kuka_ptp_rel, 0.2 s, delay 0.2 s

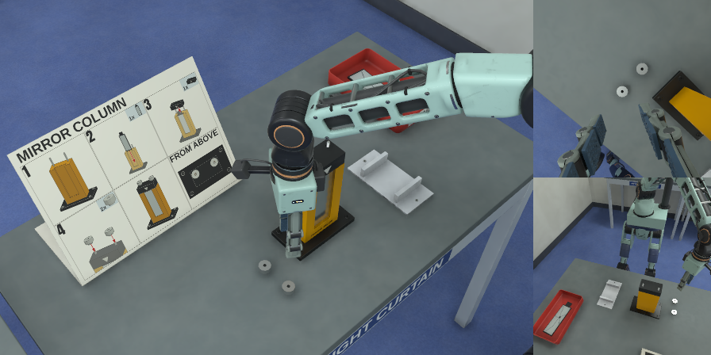R joints -25 46 7 72 -6 63 -23, 557 298 189, 0 -1 -100, 83 -56 0, 47. Torso joints 358. Base. Camera 85 799 1128, 48 -45 -75, -69 -73 0

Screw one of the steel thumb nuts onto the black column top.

PTP_REL {A1 0.80, A2 3.84, A3 1.19, A4 0.63, A5 -2.12, A6 -4.38, A7 -6.09}
